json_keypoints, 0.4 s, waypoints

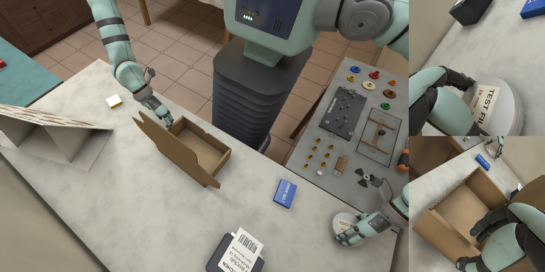R 437 -141 112, 0 -1 -100, 8 100 -1, 33, tips 13 16 105, 17 62 105, 3 62 105. L 367 542 19, 5 -2 -100, -95 30 -5, 81, tips 13 13 102, 18 -92 103, 3 -90 105. Base. Camera 660 216 684, -39 -31 -87, -59 80 -2
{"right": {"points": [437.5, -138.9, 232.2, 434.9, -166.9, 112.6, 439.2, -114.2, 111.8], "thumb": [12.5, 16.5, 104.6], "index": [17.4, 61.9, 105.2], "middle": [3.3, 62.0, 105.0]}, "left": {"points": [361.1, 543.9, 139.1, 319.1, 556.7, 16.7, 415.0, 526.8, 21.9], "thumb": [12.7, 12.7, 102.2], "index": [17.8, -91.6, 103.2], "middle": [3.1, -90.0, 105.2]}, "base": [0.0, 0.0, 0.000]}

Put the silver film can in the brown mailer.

{"right": {"points": [422.8, -175.2, 261.3, 416.9, -201.5, 141.4, 428.3, -149.8, 141.2], "thumb": [12.6, 16.8, 104.6], "index": [18.1, 62.4, 106.0], "middle": [3.3, 62.0, 104.9]}, "left": {"points": [369.6, 492.2, 183.1, 331.2, 507.7, 60.8, 419.2, 471.7, 65.7], "thumb": [12.7, -3.8, 105.4], "index": [17.5, -79.2, 107.3], "middle": [4.0, -81.5, 106.2]}, "base": [0.1, 0.0, 0.000]}
